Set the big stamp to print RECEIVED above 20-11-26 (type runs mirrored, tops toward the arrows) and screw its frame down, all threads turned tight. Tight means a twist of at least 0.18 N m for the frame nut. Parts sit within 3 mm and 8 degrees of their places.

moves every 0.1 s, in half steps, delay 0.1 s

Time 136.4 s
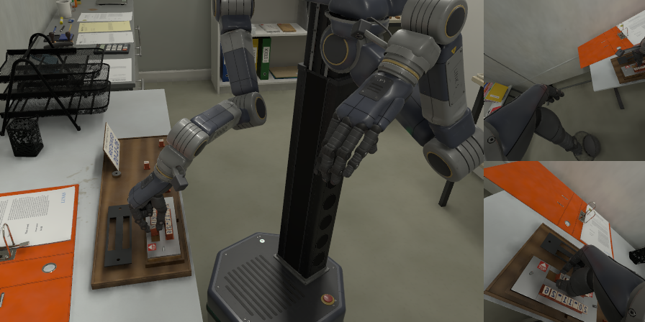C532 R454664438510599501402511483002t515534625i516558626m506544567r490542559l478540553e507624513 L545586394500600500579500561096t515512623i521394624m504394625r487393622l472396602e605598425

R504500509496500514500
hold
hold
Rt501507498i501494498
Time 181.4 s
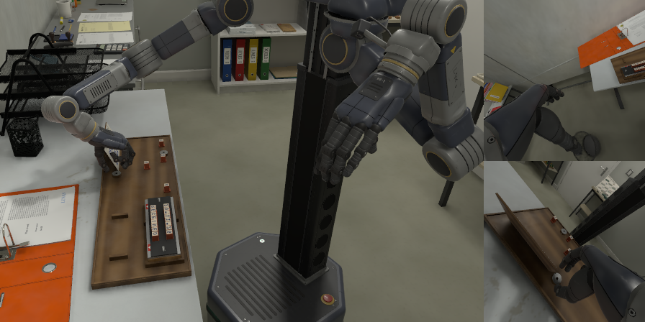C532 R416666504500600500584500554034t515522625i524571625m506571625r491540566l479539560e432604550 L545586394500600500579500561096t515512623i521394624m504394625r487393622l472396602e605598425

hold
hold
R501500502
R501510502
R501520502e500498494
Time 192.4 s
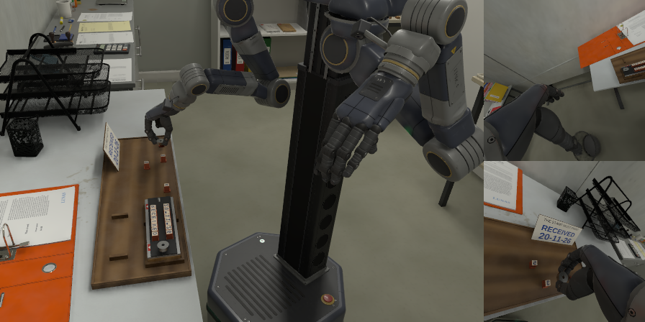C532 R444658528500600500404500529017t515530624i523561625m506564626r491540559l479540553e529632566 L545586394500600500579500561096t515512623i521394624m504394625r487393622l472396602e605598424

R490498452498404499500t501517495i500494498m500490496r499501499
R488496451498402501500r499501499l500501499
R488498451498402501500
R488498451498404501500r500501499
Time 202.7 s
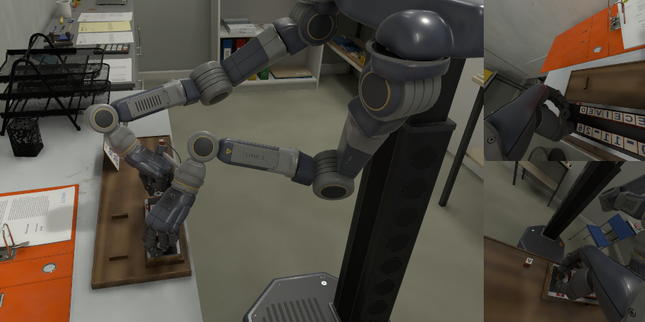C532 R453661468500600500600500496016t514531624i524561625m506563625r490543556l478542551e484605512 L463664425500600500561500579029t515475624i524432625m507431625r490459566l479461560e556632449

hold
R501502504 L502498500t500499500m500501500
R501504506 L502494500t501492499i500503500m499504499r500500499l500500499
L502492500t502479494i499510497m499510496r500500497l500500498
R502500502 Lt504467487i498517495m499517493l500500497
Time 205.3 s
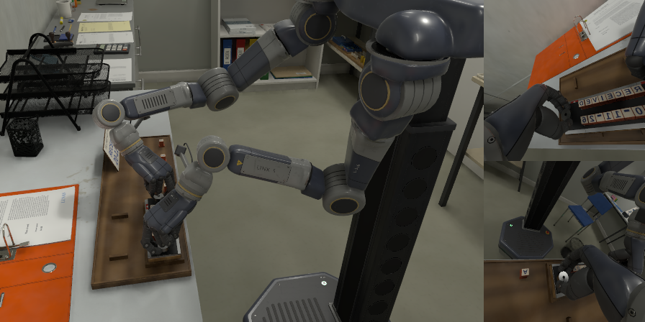C532 R453664469500600500588500452016t514531624i524560625m505563624r490543556l478542551e488611519 L463664425501600500590500544017t516467623i524436625m506435625r490457556l478458551e561636441

R504500497500600500500 L502496500502598502500t501483494i498509497
R504498497500598500500 L502496500502596502500
R504498497498596500500e584554522 L500498502500596502500
R504500497498600500500 L500498502500600500500t500484495i499508498
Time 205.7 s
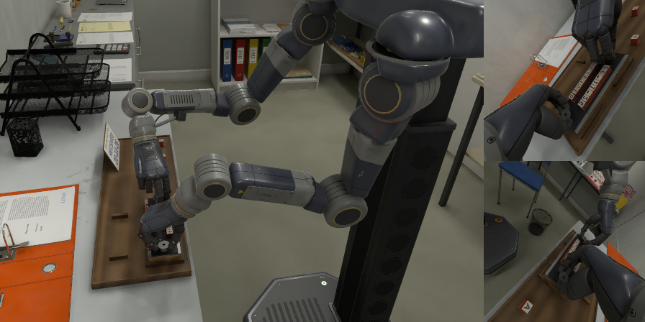C532 R454664468500600501532501405016t514531624i524560625m505563624r490543556l478542551e504626528 L463664424501600500596499472017t516467623i523436625m505435625r490457556l478458551e559637434

R501500496498606500500 L500496502502606500500
R501500496500610500500 L500496502502612502500i499507498m501508497
R501500496500614500500 L500498502500616502500
R499498496500612500500e571520470 L500498502500614500500
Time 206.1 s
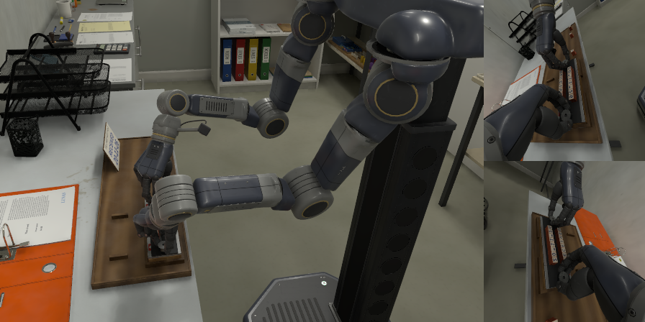C532 R454664468501600500453500412016t513531624i523560625m505563624r490543556l478542551e525636527 L463664424500600500545500411017t515468624i523437625m506436625r490457556l478458551e539632433

R499498496500608500500e552512463 L500496502500608500500
R500498498500586502500t502519494 L502496502500586500500
R502498500500556502500e511502482 L503496504500556500500
R502498500500538502500 L501496504500538500500t501484494i499506498m500507497e485492456
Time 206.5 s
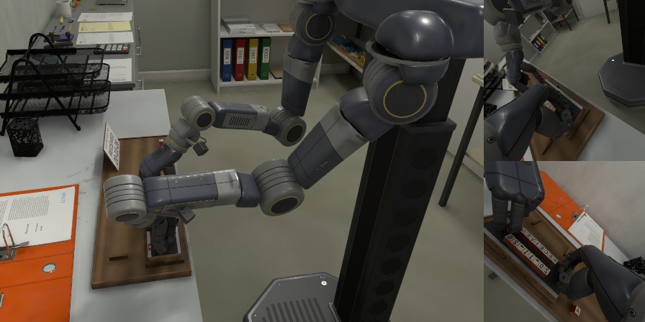C532 R453664467500600499407500464016t513531624i523559625m505563624r490543556l478542551e536639521 L463663424500600500476500403018t515468624i523437625m506435625r490457556l478458551e523624426

R502500500502534502500 L503498504500534500500t500489496i499503499m500505498e493498434
R502500498502534500500 L505500503500534500500t500487496i499504499e492492438
R500498500500532500500 L503500504500532500500t500484495i499505499m500507498e486484450
R500498500500534500500 L503500504500534500500t501483494i499506498m500507497e481480457
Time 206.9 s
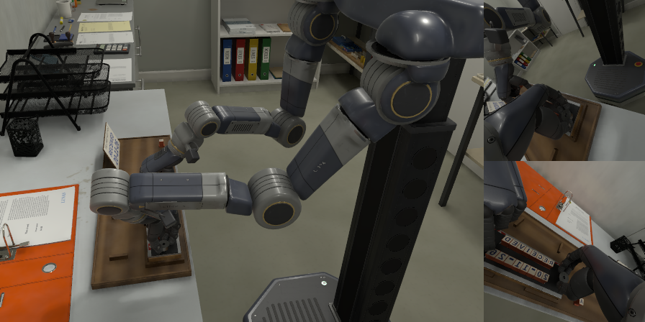C532 R453664467500600500400500490016t513531624i523559625m505563624r490543556l478542551e536639519 L463663424500600500451500413018t515469624i523436625m506436625r490457556l478458551e520622415

R500500500500546500500 L503498504500546500500e473470456
R500500500500560500500t504519494 L503498504500560500500e463456456
R500498500500566500500 L503498504500566500500t500482494e458448463
R500500502500572498500 L503496504502572500500e455442478
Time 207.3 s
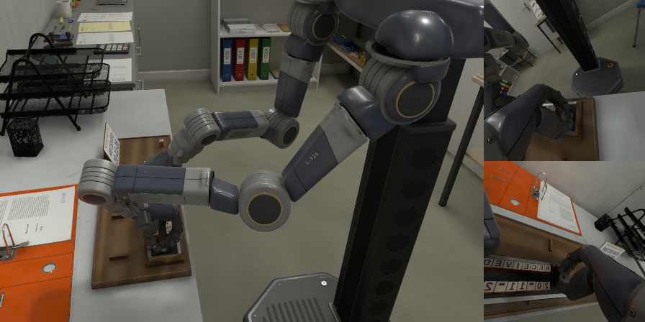C532 R452664467500600500404500528016t513531624i523559625m505563624r490543556l478542551e531638516 L462664424500600499422499438018t516469624i523437625m507436625r490457556l478458551e515616405

R500500502500584498500 L505496503502584500500e453438491
R500498502500588500500 L505496503500586500500e460442502
R502498500500558500500 L505496503500558500500
hold
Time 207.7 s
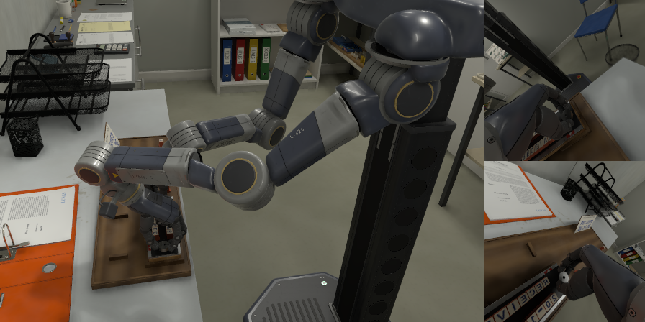C532 R452664467499600500437500577016t514531624i523560625m505563624r490543556l478542551e520633505 L462664424500600500400500492018t516469624i523437625m507436625r490457556l478458551e506604402

L505496503500504500500
hold
Rt502515495i499496498m500490496 Lt499486496i500504499m499505498
Rt501506499i500498500m500496499 Lt500495499i500502500m500502500
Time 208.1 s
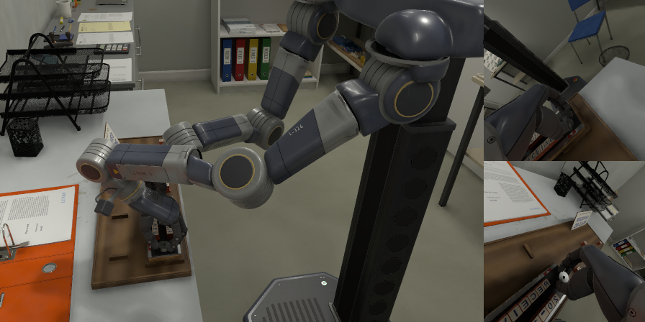C532 R452664467499600500439500580016t514531624i524560625m505563624r490543556l478542551e519632504 L462664424500600500400500496018t516469624i523437625m507436625r490457556l478458551e505603402

Rt500499500i500501500m500501500 Lt500501500i500499500m500499500
R502498500500502500500t500498500i500502500m500502500 Lt500502500i500498500m501498500
R502500502t500497500i500503500m500502500 Lt500502500i500497500m500497500
R502500502t500496500i500503500m500503500 Lm500498500
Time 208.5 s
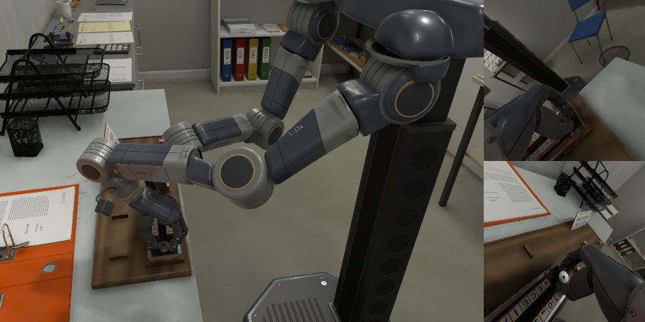C532 R452663467500600500440500580020t514529624i524562625m505566625r490543556l478542551e519632503 L463663424500600500400500496022t516472624i524435625m507434625r490457556l478458551e505603402

Li499500500
Ri500502500r500500501
Rt501499500i500503500m500499500r500499502l500498504 Lt500499499i500501500
Rm501499500r500498506l500499503 L502498502
R502496502500494500500r500499504l501498506 L502494502500494500500m500501500e495492495
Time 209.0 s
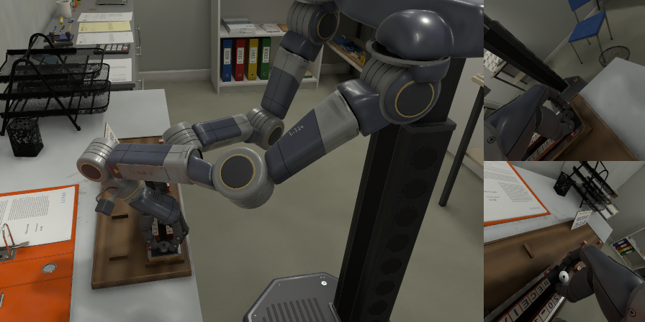C532 R452664467500600500440500580026t514526624i524566625m505568625r490542557l478541552e519632503 L463663424500600500400500496024t516472624i523434625m506433625r490457556l478458551e505603402

R505492503500454500500r500499506l501499504 L502492500500456500500e504500479
R507492505500410500500r500499505l501499504 L502492500500414500500t499498500
R509494504500392500500l500500502 L504494499500394500500t500499500
R507496503500388500500l500500502 L504496499500390500500t500501501r500500501
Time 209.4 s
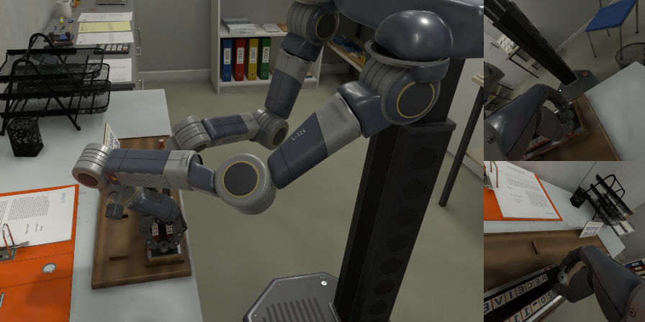C532 R452663468500600500416501555027t515526624i524567625m506568625r490540563l479539558e524635510 L463662425500600500407500464023t516472623i523434625m506434625r490457556l478458551e508604398

R502498502500394502500r500500501 L504498499500396500500
R500498500498400502500 L502498500500402500500t500501500
R500498502498400500500 L502498500500402502500m500499500r500501502l500501501e580558484
R500498502498398500500e483496526 L502498500500400502500t499501500i500499500r500502503l500501503
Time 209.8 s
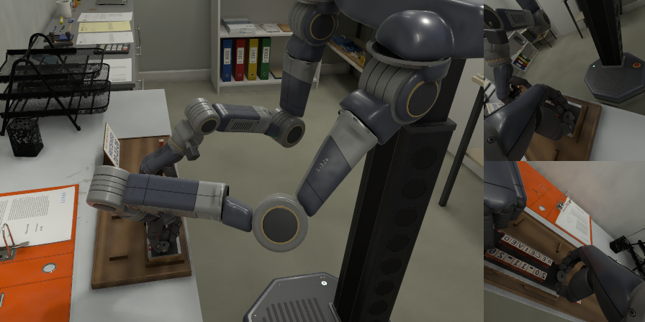C532 R453662468501600501403501477027t515526624i524567625m506568625r490540566l479539560e536639519 L463662424500600499461500408024t516473624i523434625m506434625r490457557l478458551e523618390

R500498502498394500500e452492534 L502500502500398500500i500498500r500503504l500501503
R499500504498390500500 L502500502500392500500m500499500r500501506l501502506
R500500502498386500500 L502500502500388500500l500501504
R500498502500382498500 L502498502500386500500l500500503
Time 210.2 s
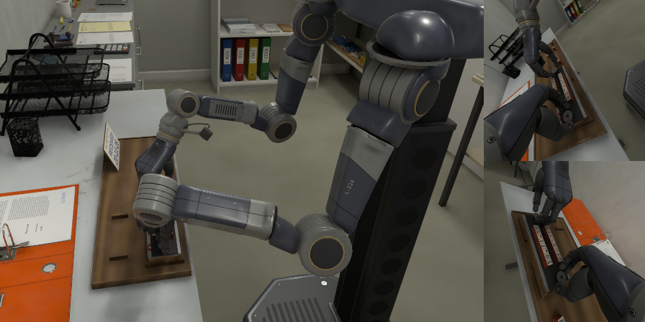C532 R453662468500600501449500414027t515526624i524567625m506568625r490540566l479539560e528637525 L463662424500600499538499407026t515474624i523433625m506433625r490460561l478460554e543631393

R500498502500384498500 L502498502500388500500r500500502l500500502
R500498500498388498500 L503500504500392500500r500500502
R502498500500392498500 L503500504498396500500
R500500500500396500500 L502502502498400500500l501500501
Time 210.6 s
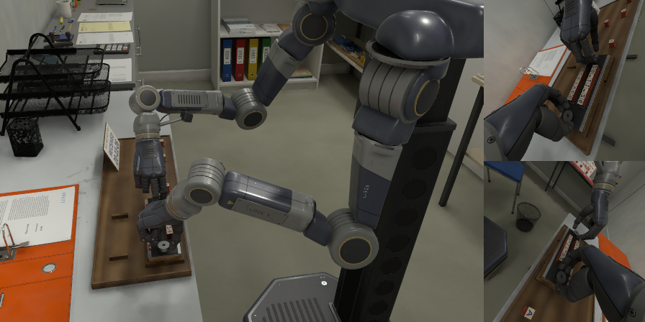C532 R453663468499600500533500406027t515526624i524567625m506568625r490540566l479539560e506627527 L463662424500600501595500468027t515474624i523432625m506432625r490460565l478461558e558638406

R500502500500398500500 L502506502498402500500
R502502500500398500500 L503508504498400498500
R502504500500396500500 L501506504498398498500
R502504500500394500500 L500504502498394500500
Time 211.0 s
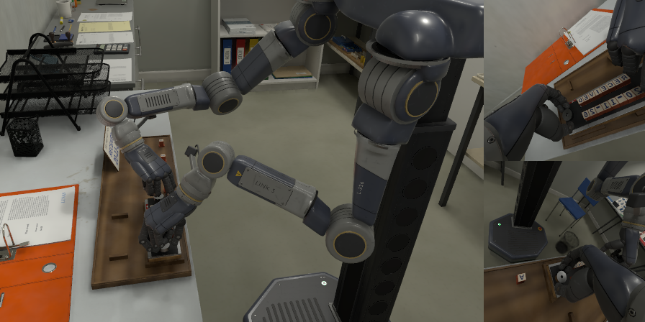C532 R453663468500600500590500457027t515526624i524567625m506568625r490540566l479539560e489613518 L463663425500600501591499542027t515474624i524432625m506432625r490459566l479461559e557638410

R502500500500388500500 L500502502498390498500
R502496500500412500500t500505500i500496500m500495500 L500498502498412498500t500496500i500504500m500504500
R502496500500458500500 L501496504498458498500
Ri500496500 Lt500496500m500504500
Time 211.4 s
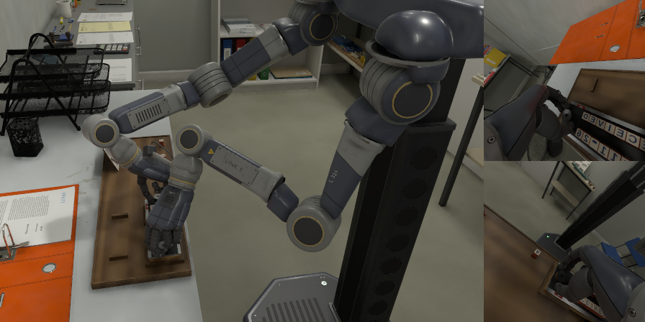C532 R453664468500600500595500531025t515526624i524567625m506567625r490540566l479539560e484602505 L463664424499600500537500593025t515473624i524433625m506433625r490459566l479461559e539634412

Rt500499500i499500500m500499500 Lt500502500m500504500
Rt502515495i499493498m500494497r500500499l500500499 L502498502t501486496i499507498m499506497r500500499l500500499
Rt504531488i498486495m499487494r500500497l500500497 Lt503471489i498515495m499513494r500500497l500500497
Rt505540480i497480492m499481490l501500497 Lt505460480i497520492m499519490
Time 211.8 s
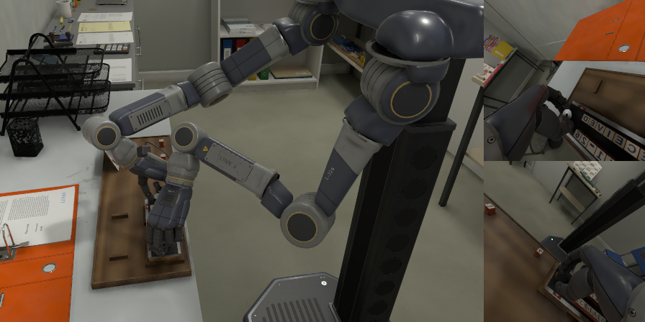C532 R453664468500600500593500536019t515529624i523565625m506563625r490540566l479539559e484602504 L463663425500600500533500594020t515471624i524435625m506436625r490459566l479461559e538633413

R502498502i497480492m499482491r500500497 Lt506462481i497520492r500500497
R502498502500526500500i497479492r500500497l501501497 L502498500500524500500i497521492m499519491r500500497l501499498e515504485
R504498501500572500500t505536482m500483492 L502498500500570500500t506464482l501499498
R504498501500602500500t505533485i497481493r500500497e513536565 L502500500502600500500t505466484i497520493m499517492r500500497l500499498
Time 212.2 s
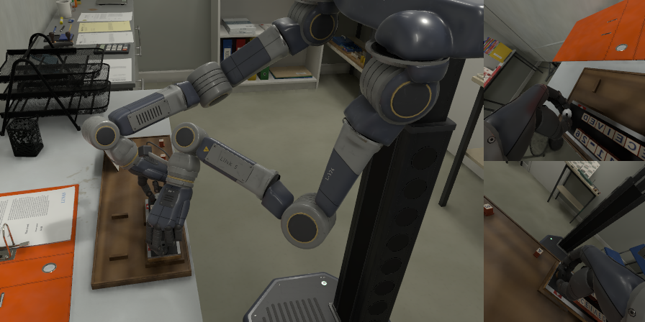C532 R452664468500600500596500528014t515533623i524564625m505562624r490540562l479539556e484602505 L463663425500600500540500592016t515467623i524436625m506437624r490460562l479460556e539634412

R504498501498610500500t504530487i496483494m501485494r500500497l500500498 L504500501502606500500t504469486i497518493m500515493r500500497l500500498
R504500501498608500500t503525490i496487496m500488495l500500498 L504498501500604500500t503473489i497516495m500512495l500500498
R502500502500604500500t503522491i496489496m500490496r500501498l500500498 L503500504500602502500t502476490i498515495m500511495r499499497l500499498
R502500500500602500500t503520493i497490497m499491497l500501498 L503500504500600502500t502477491l500499498
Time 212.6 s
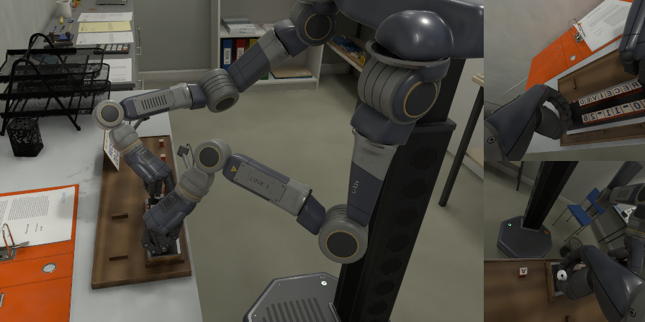C532 R453664468500600500587500451015t515532624i525563625m507562625r491540558l479540553e490614520 L463663424501600500592499538016t515468623i523436625m506438625r491460559l479460553e557638409

R504500499500602500500t502517494i498490497m500492497r499501499 L502500502500600500500t502479492i498514495m500510495
R504500499500604500500t502520494i498489497r499501499 L502500502500602500500t503480493i498513496m500510496r500499499
R502500500500608500500t502521493l500501499 L502500502500606500500
R502500500500612500500t503522492r500501499 L503500504502608500500t503476491i498513495r500498499e436474433
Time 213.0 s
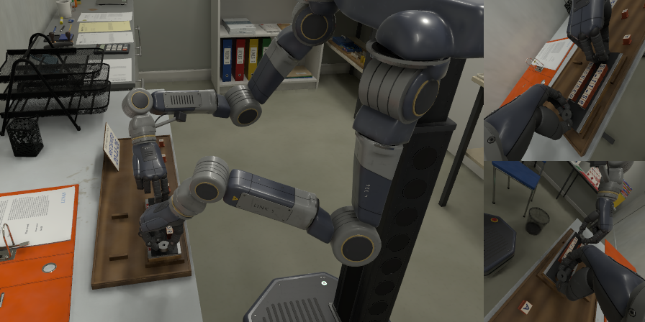C532 R453664468500600500527500404016t515531624i524563625m506561625r490541557l479541551e508628527 L463663424500600499593499464017t514468624i523436625m506438625r490459557l478459551e559638407

R504500499500614500500r500501499 L503500504502610500500m500511496
R504500497500614502500t503521493r500502499 L502500502502612500500i498513496
R504500497500610502500 L503498504502608500500t504473489i498514495m499512495
R504500497500606500500e551510472 L505498503502604500500i498515495
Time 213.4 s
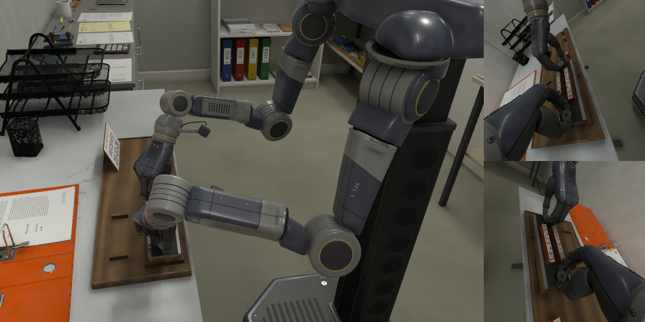C532 R453664469501600500444500417016t514531624i524563625m507561625r490542556l478542551e530638525 L463664424500600499536499407017t514469624i523437625m506438625r490457556l478459551e542630392

R502500498502604500500e530504466 L505500503500600500500
R504500497502602502500 L503500504500598500500i499514495m500511495
R503500495502602502500 L504498501500598500500
R501500496502604500500 L505498503500602500500
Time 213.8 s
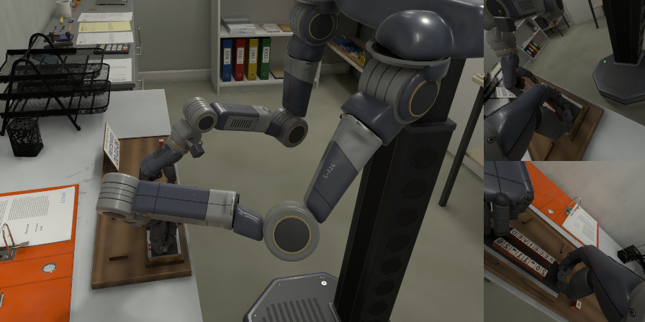C532 R453664468501600499402500482016t514531624i524563625m507562625r490543556l478542551e537639519 L463664424500600500461500408016t514469624i523437625m505439625r490457556l478459551e523617389

R501500496502608500500 L505500503500606498500t504474490m500510495
R502500498502612500500t506520493 L504500501498610498500t504475491i498512496m500509496
R502498498502596500500 L504498501498594500500
R502498498504552499500 L504498501500550500500t503476491
